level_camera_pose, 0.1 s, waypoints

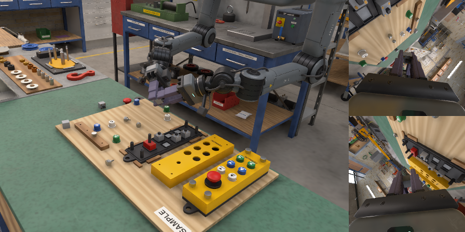R -44 423 912, -4 43 -90, 50 79 35, 23. L -16 410 901, -87 43 23, -49 -79 -36, 23. Base. Camera 565, 2 47 88, 100 -5 0
R489606478496543410550579535023 L496603475413543523451421464023 B500500500

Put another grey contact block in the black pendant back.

R489606478496543410550579536038 L496602475413542524452421463000
